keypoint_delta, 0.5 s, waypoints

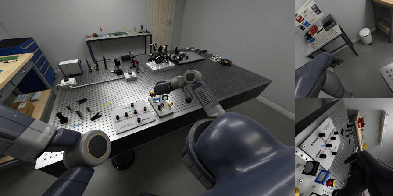R 74 437 526, -16 78 60, -97 -1 -25, 53, tips 15 1 124, 15 94 126, 6 44 75, -10 40 67, -21 39 60. L -438 272 78, 2 100 7, 86 -5 50, 96, tips 15 12 123, 21 -106 124, 4 -106 125, -13 -107 122, -28 -104 102. Base. Head -36 42. Camera 607, 0 67 74, 100 0 0

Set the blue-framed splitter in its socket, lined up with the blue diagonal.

R494566524486500497515501503t500510500i500490499m500500500r500500500l500500500 L500500500500500500500500500 B500500500
